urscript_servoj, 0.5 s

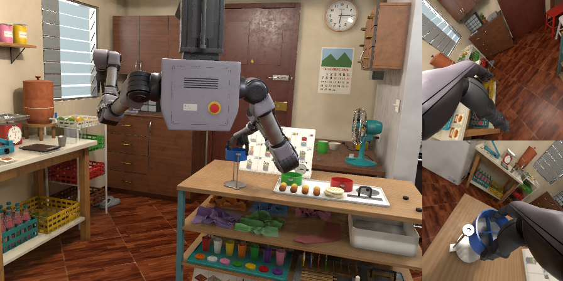R joints 3 30 133 56 -95 -19, 407 -256 963, -1 1 -100, 61 79 0, 90, tips 13 6 126, 25 94 126, 5 127 121, -11 40 66, -27 38 60. L joints 57 26 95 27 -115 3, 592 425 1214, 0 0 -100, -100 0 0, 96, tips 15 12 123, 26 -105 124, 5 -106 125, -16 -106 122, -40 -102 103. Torso joints 789. Base. Camera -1457 130 1357, 98 -12 -18, -12 -99 4
servoj([0.0506, 0.5252, 2.3285, 0.9803, -1.6632, -0.3402]) # right
rq_move(17) # right
set_thumb([0.013, 0.006, 0.126]) # right
set_index([0.025, 0.094, 0.126]) # right
set_middle([0.005, 0.127, 0.121]) # right
set_ring([-0.011, 0.040, 0.066]) # right
set_little([-0.027, 0.038, 0.060]) # right
servoj([0.9939, 0.4610, 1.6616, 0.4778, -1.9999, 0.0444]) # left
rq_move(0) # left
set_thumb([0.015, 0.012, 0.123]) # left
set_index([0.026, -0.105, 0.124]) # left
set_middle([0.005, -0.106, 0.125]) # left
set_ring([-0.016, -0.106, 0.122]) # left
set_little([-0.040, -0.102, 0.103]) # left
set_torso([0.789])
set_base([0.000, 0.000, 0.0000])

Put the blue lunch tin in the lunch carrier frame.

servoj([-0.0266, 0.4240, 2.2253, 0.8707, -1.5891, -0.5015]) # right
rq_move(57) # right
set_thumb([0.013, 0.021, 0.126]) # right
set_middle([0.005, 0.115, 0.127]) # right
set_little([-0.027, 0.037, 0.060]) # right
set_base([0.000, 0.000, 0.0005])
